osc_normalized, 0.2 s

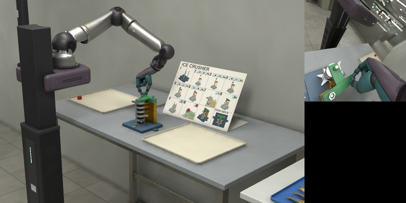R 376 -212 163, 0 0 -100, -50 87 0, 1, tips 15 35 124, 17 57 125, 7 45 62, -11 43 56, -22 42 51. Base. Camera -1142 -1862 813, 66 69 -30, 72 -69 0

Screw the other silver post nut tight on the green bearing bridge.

[-0.001, -0.002, 0.001, 0.000, 0.004, 0.022, 1.00, -0.015, -0.081, 0.035, 0.003, 0.072, 0.036, 0.000, 0.000, 0.000, 0.000, 0.000, 0.000, 0.000, 0.000, 0.000, 0.000, 0.000, 0.000]
